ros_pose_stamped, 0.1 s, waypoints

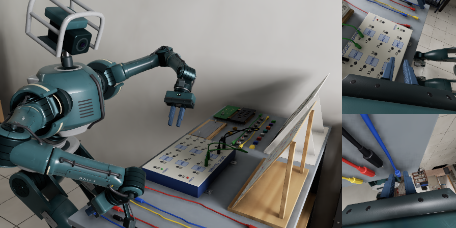R 310 -348 20, -70 20 -69, -27 -96 0, 22. L 433 52 143, -4 -64 -77, -100 8 -1, 22. Base. Camera 742 -1000 600, -27 89 -36, 96 30 0
right_pose: {position: {x: 0.3103, y: -0.3484, z: 0.0196}, orientation: {x: -0.909, y: 0.126, z: 0.393, w: 0.054}}
right_gripper: {position: 0.0224}
left_pose: {position: {x: 0.4329, y: 0.0522, z: 0.1433}, orientation: {x: 0.637, y: -0.692, z: 0.235, w: 0.244}}
left_gripper: {position: 0.0221}
base: {forward: 0.0000, left: 0.0000, turn_left: 0.000}

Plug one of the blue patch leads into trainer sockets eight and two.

right_pose: {position: {x: 0.3103, y: -0.3474, z: 0.0132}, orientation: {x: -0.907, y: 0.124, z: 0.398, w: 0.054}}
left_pose: {position: {x: 0.4320, y: 0.0520, z: 0.1434}, orientation: {x: 0.638, y: -0.690, z: 0.235, w: 0.247}}
base: {forward: -0.0003, left: 0.0001, turn_left: 0.000}
